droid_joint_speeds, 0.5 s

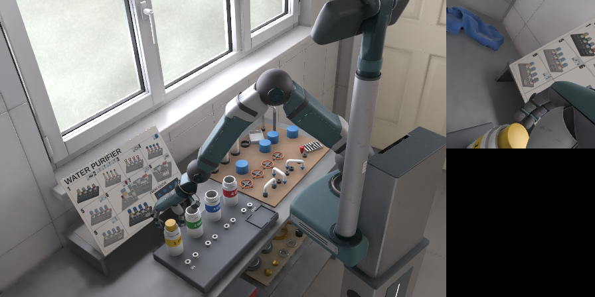R joints -51 38 108 -4 1, 415 460 163, 0 1 -100, 64 76 1, 52, tips 15 13 125, 21 80 126, 4 79 125. Torso joints 695. Base. Camera -541 889 1166, 67 -47 -57, -61 -79 -6

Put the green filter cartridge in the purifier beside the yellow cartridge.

[0.01, -0.06, 0.02, 0.04, 0.01, 0.46, 0.000, 0.000, 0.000, 0.000, -0.001, -0.002, 0.000, 0.000, 0.000, 0.000, 0.000, 0.000, 0.000]
